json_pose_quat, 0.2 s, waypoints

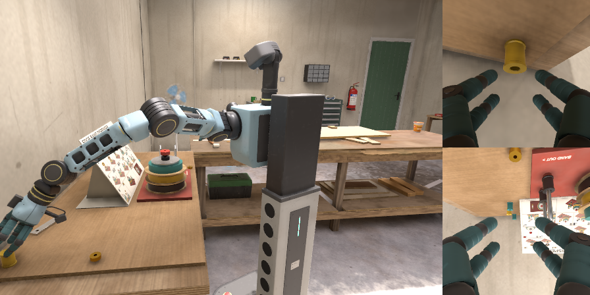R 442 122 1024, 41 70 -59, -86 50 0, 46, tips 19 -31 131, 19 31 131, -19 31 131, -19 -31 131. L 17 903 900, 0 67 -75, -100 0 0, 46, tips 19 31 131, 19 -31 131, -19 -31 131, -19 31 131. Base. Camera -781 737 1322, 82 -51 -26, -52 -85 2
{"right": {"position": [0.442, 0.122, 1.024], "rotation": [0.393, -0.443, 0.773, 0.228], "gripper": 0.046, "thumb": [0.019, -0.031, 0.131], "index": [0.019, 0.031, 0.131], "middle": [-0.019, 0.031, 0.131], "ring": [-0.019, -0.031, 0.131]}, "left": {"position": [0.017, 0.903, 0.900], "rotation": [0.252, -0.659, 0.662, 0.252], "gripper": 0.046, "thumb": [0.019, 0.031, 0.131], "index": [0.019, -0.031, 0.131], "middle": [-0.019, -0.031, 0.131], "ring": [-0.019, 0.031, 0.131]}, "base": [0.000, 0.000, 0.000]}

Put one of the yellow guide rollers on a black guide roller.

{"right": {"position": [0.442, 0.123, 1.024], "ring": [-0.019, -0.030, 0.131]}, "left": {"position": [0.018, 0.909, 0.878], "ring": [-0.019, 0.032, 0.131]}}
